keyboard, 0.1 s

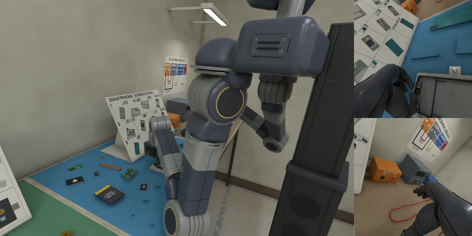R 186 314 1100, -15 94 30, -29 -34 90, 96, tips 15 -12 123, 21 106 124, 4 106 125, -13 107 122, -28 104 102. L -52 421 734, 0 100 0, 24 0 -97, 4, tips 17 -34 105, 18 -61 108, 6 -44 74, -10 -40 66, -22 -39 59. Base. Camera 434, 2 28 96, 100 -8 0

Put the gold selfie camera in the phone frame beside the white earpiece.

L> w1
